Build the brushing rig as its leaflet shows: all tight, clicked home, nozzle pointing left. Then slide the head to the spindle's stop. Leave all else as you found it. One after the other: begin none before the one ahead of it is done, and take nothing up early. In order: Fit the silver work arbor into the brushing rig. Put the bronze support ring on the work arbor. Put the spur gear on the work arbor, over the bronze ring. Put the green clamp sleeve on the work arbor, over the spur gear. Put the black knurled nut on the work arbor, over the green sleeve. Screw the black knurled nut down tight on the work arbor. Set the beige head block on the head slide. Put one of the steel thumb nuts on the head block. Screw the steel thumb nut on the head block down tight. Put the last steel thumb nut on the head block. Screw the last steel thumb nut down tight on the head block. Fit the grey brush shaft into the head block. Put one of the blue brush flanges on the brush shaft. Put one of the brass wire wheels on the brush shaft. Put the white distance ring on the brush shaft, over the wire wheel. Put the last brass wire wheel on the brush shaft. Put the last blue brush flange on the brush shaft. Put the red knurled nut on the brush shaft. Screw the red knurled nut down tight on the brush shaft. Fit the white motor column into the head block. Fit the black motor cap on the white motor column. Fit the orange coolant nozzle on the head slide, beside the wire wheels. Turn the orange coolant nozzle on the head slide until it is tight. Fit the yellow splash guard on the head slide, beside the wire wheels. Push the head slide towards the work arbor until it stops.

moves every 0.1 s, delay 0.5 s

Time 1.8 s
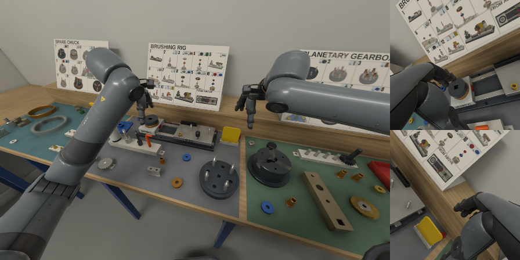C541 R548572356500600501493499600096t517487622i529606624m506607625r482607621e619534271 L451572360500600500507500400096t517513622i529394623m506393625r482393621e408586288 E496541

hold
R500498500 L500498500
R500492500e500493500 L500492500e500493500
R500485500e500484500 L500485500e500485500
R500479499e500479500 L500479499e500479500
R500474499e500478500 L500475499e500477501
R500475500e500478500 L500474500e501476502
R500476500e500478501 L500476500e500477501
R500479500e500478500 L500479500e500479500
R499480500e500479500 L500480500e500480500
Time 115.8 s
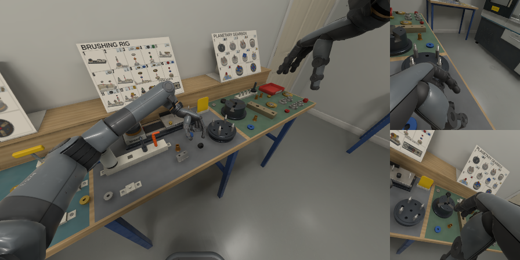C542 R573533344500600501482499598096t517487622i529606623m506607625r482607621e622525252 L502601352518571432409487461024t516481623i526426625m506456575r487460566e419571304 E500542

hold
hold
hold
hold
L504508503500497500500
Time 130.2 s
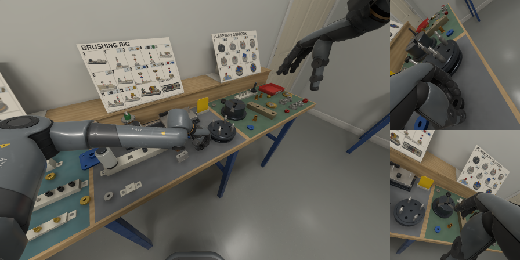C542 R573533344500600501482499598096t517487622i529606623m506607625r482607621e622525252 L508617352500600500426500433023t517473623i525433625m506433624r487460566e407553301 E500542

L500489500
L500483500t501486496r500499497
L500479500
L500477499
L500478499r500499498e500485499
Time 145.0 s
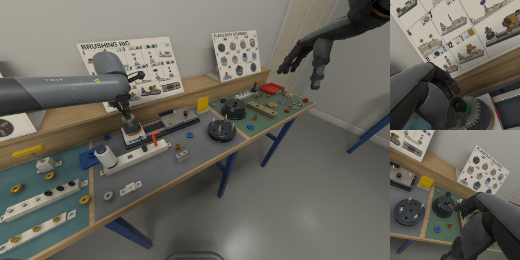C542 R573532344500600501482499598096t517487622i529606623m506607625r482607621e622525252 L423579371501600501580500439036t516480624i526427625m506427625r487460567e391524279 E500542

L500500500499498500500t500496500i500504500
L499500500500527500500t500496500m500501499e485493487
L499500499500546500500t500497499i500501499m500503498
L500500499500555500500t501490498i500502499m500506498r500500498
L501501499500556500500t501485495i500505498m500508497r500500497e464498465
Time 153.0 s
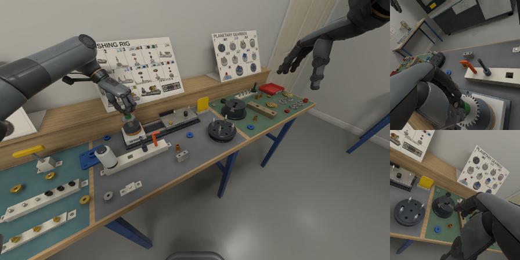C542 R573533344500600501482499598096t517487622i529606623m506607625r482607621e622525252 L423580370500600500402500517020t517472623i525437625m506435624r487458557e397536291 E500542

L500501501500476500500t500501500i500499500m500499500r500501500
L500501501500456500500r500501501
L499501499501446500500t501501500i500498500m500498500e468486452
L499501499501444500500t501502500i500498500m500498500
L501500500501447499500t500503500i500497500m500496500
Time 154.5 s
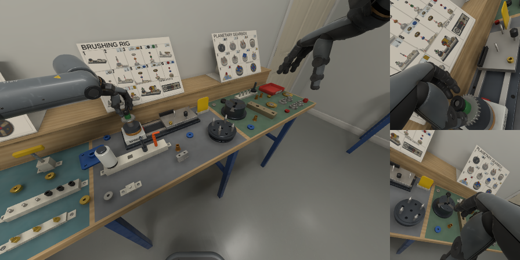C542 R573532344500600501482499598096t517487622i529606623m506607625r482607621e622525252 L423580371500600499486499401036t517479624i526426625m506427624r487460564e381529264 E500542

L500499500500443501500
L500500500500444501500t500498500i500502500m500502500e537497537
L500500500499444501500t500495500i499508500m500507500e544485532
L500499499499446501500i500505500m500510500e546482527
L501497499500465501500t500496500i499505500m500505500
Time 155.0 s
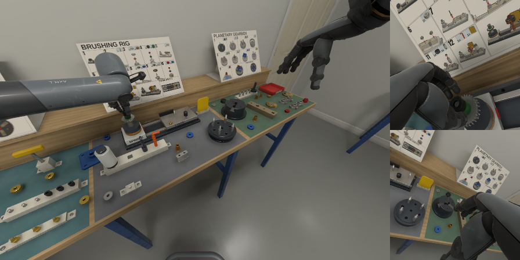C542 R573532344500600501482499598096t517487622i529606623m506607625r482607621e622525252 L423580371501600500582499443036t517479624i526427625m506427624r487460567e389527278 E500542

L501498500500490501500t500501500
L499499500500519500500t500496499i500503499m500501499r500500499
L499499500500542500500t501491498i500505499m500504498r500500497e475490478
L500499499500553500500t501488497i500505498m500505498
L501499499500556500500t500488497i500504499m500505498r500500497
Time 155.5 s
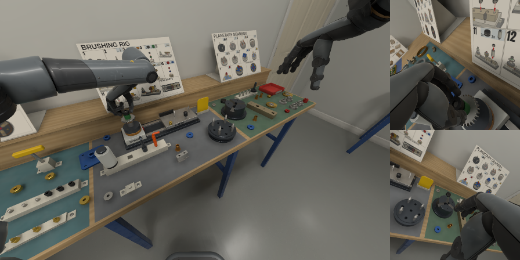C542 R573533344500600501482499598096t517487622i529606623m506607625r482607621e622525252 L423580371500600500593500537026t517475624i525432625m506434625r487460567e409523296 E500542

L500499499500556500500t500488497i500505499m500506498r500500497e464501463
L500499499500556500500r500500497
L500499499501556500500t500487497i499507499m500508498r500500497
L500500499501556500500r500500497
L500500499500555500500e481505467
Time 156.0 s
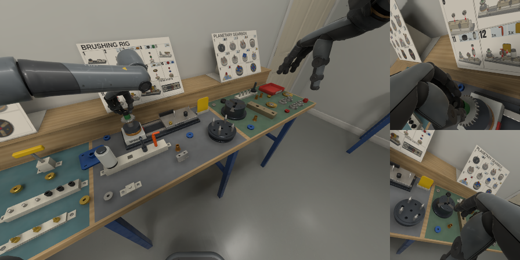C542 R573533344500600501482499598096t517487622i529606623m506607625r482607621e622525252 L423580371500600500598500482021t518472623i525436624m506434624r487460564e403520290 E500542

L500500500500553499500t500486496m500508497r500499498
L499500500500549499500
L498500500500545499500
L498500500500542500500t499486496r500499499
L499500501500542500500
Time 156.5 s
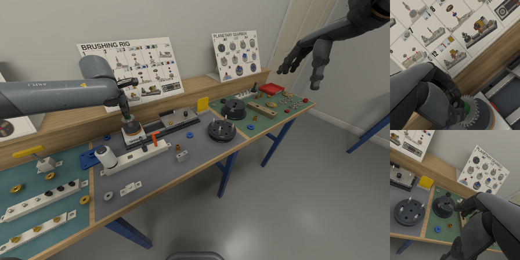C542 R573533344500600501482499598096t517487622i529606623m506607625r482607621e622525252 L424580371499600500534500406020t518472623i525437625m506435624r487460559e386523270 E500542

L499500501500543500500e504512519
L499500501500546499500
L499500500499551499500
L499500500499555500500
L500500501499557500500
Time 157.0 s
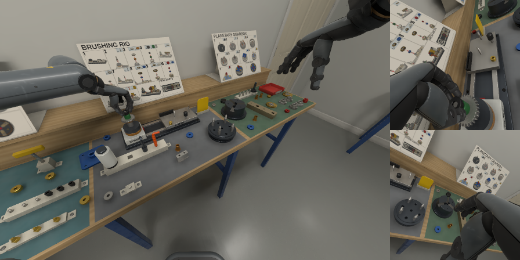C542 R573533344500600501482499598096t517487622i529606623m506607625r482607621e622525252 L423580370499600500459499409020t518472623i525437625m506435624r487458558e383525264 E500542

L500500501499546499500
L501500501499524499500
L500500500500508500500
hold
Lt499488497i500505498m500507497r500499499
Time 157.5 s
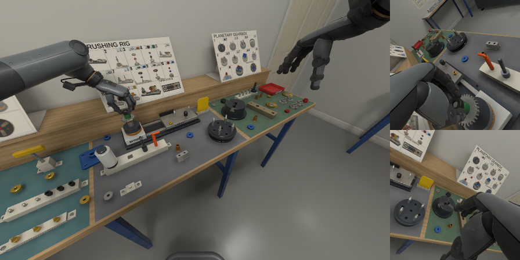C542 R573533344500600501482499598096t517487622i529606623m506607625r482607621e622525252 L423580370499600501401499485020t517472623i525437625m506435624r487458557e389531280 E500542

Lt499491498i500503499m500506498
Lt500495499i500502499m500503499
L500500500500499500500t500499500i500501500m500501500r500501501
L500500501500488500500t500501500i500499500m500499500e492494491
L500500501500467500500t500501500i500498500m500499500
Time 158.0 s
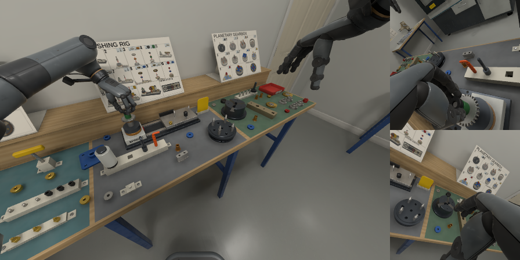C542 R573533344500600501482499598096t517487622i529606623m506607625r482607621e622525252 L423580370500600501402500518020t517472623i525438625m506435625r487458557e397535291 E500542

L500500500500451500500t500502500i500498500m500498500
L500500499500445500500t500502500i500498500m500497500
L500499499500446499500t500506500i501492500m500494500r500501503e480485458
L501500499501451499500t500504500i501491500r500501505
L501500500501455500500r500501505
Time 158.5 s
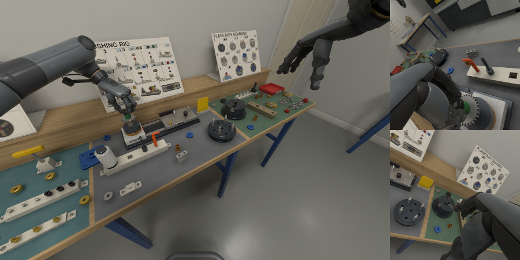C542 R573533344500600501482499598096t517487622i529606623m506607625r482607621e622525252 L423581371499600500400499504023t517474624i525436625m506434625r487458557e396534289 E500542

L501500500501457500500i500499500r500501506
L501499501501457499500
L501500501501456500500r500500503
L501500500501453500500
L501500500501450500500r500500501e508496516
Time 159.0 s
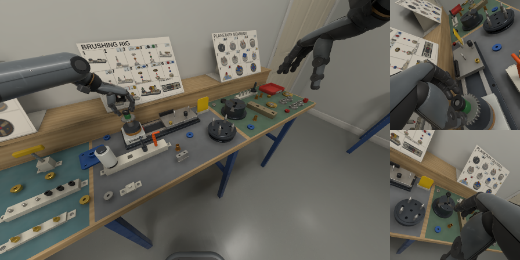C542 R573532344500600501482499598096t517487622i529606623m506607625r482607621e622525252 L423580371499600499438499422036t517479624i526426625m506428625r487459561e383527269 E500542

L500500501501447501500
L499500501500444501500
L499500501500443501500e527494540
L500499501500444501500
L500499501499444501500
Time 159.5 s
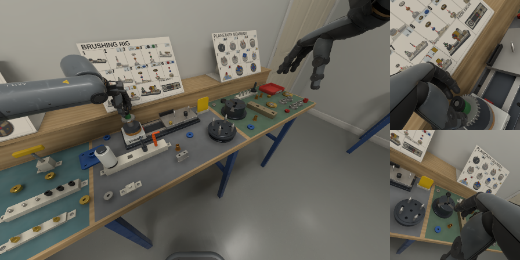C542 R573532344500600501482499598096t517487622i529606623m506607625r482607621e622525252 L423580371501600500517500401036t517480623i526427625m506427625r487460566e382527265 E500542

L500500500499444501500t500497500i500503500m500503500e538499537
L500500499499444501500t500492500i499508500m500505500e543491532
L501499499499448501500t500493500i500505500m500505500
L501498499499467500500t500499500i499505500m500506500e525499517
L500500499499493500500t500501500m500503500
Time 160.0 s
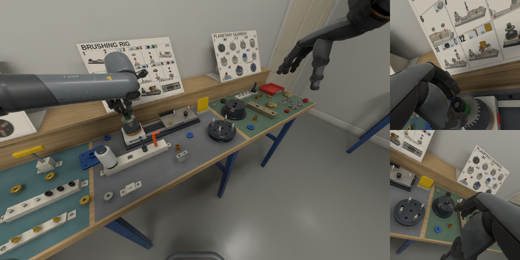C542 R573533344500600501482499598096t517487622i529606623m506607625r482607621e622525252 L423580371501600501593500463036t517480623i526427625m506427625r487460567e393524282 E500542

L499499499500522500500t500496499m500502499
L500500499500543500500t501490498i500504499m500503498r500500497
L500499500500553501500t501488497i500504498m500504498e467494470
L501499500500556501500t501488497i500505498m500505498r500500497
L500500499500557500500t500488497r500500497
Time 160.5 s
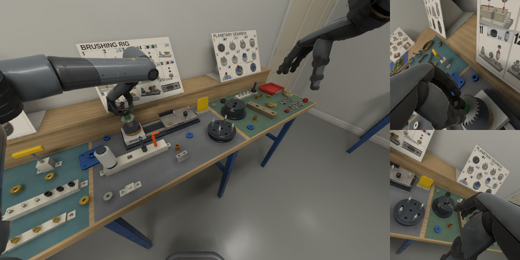C542 R573533344500600501482499598096t517487622i529606623m506607625r482607621e621525252 L423580371500600500591500541025t517475624i525434625m506433625r487460567e411523297 E500542

L500499499500557499500t500488497i500506499m500506498r500500497e465503459
L500499499500556500500t500486497i499507499m500507498r500500497
L500500500501556500500r500500497
L500500500501554499500
L499500500500552499500t500486496m500507497r500499498
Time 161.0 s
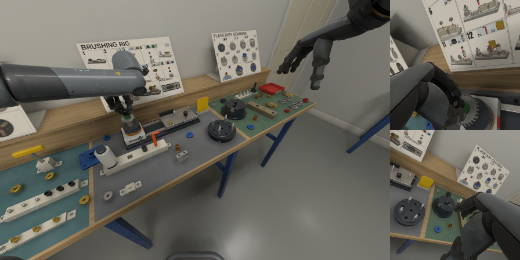C542 R573533344500600501482499598096t517487622i529606623m506607625r482607621e622525252 L423580371499600500592500460020t518472623i525436624m506434624r487460563e398521286 E500542

L498500500500549500500
L499500501501545500500e499499495
L499500501500542499500r500499499
L499500501500542500500
L499500501500543500500e503515520
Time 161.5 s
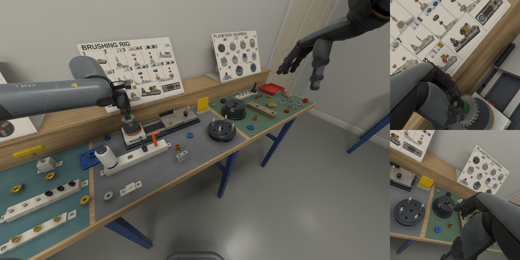C542 R573533344500600501482499598096t517487622i529606623m506607625r482607621e622525252 L424581371500600500514500401020t517472623i525436625m506435624r487460559e384524267 E500542

L499499501500547499500r500499499
L499500501499552499500
L500500501500556500500
L500500501500557500500
L501500500499545499500
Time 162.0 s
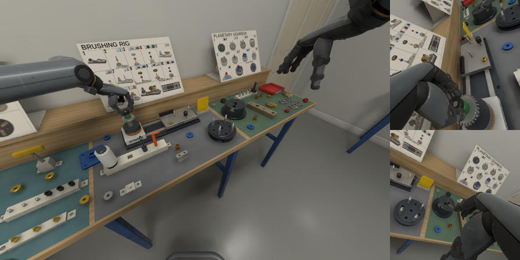C542 R573532344500600501482499598096t517487622i529606623m506607625r482607621e622525252 L423580371499600500444499417020t517472623i525436625m506435624r487458557e383525266 E500542

L501500500499522499500
L500500499499506500500
L500499499
Lt499489497i500505498m500506498
hold
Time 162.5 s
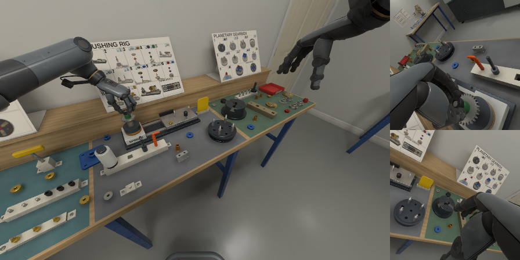C542 R573532344500600501482499598096t517487622i529606623m506607625r482607621e622525252 L423580370500600501400499507020t517472623i525436625m506435624r486457557e392534286 E500542

Lt500494498i500503499m500503499
Lt501500500i500500501m500501500
L500500500500487500500t501501500i500499501m500499500
L500500500500465500500t500501500i500498500m500498500e474491468
L500500499500449500500t500501500i500498500m500498500
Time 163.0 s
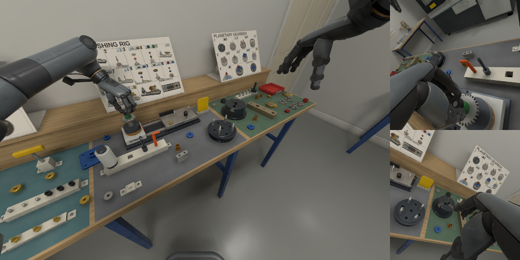C542 R573532344500600501482499598096t517487622i529606623m506607625r482607621e622525252 L423581370500600500402500518020t517472623i525436624m506434624r486457557e397536291 E500542

L500500499500444500500t500502500i500498500m500497500
L500500499501446500500t500506500i501493500m500495500r500501504
L501500500501451500500t500505500i501492499r500501505e487487467
L501500500501454499500t500503500i501494499m500497500r500501505
L501500501501455499500i500499500r500501505
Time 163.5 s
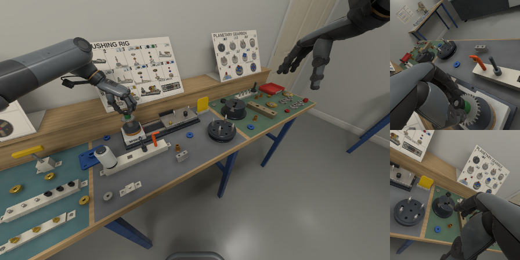C542 R573533344500600501482499598096t517487622i529606623m506607625r482607621e622525252 L423581370499600500401499484025t517475624i525434625m506433624r486457557e392534285 E500542

L501500500501456500500r500501505
L501500500501456500500r500501504
L500500501501453500500
L500500501501449500500
L500500501501446501500e516495529
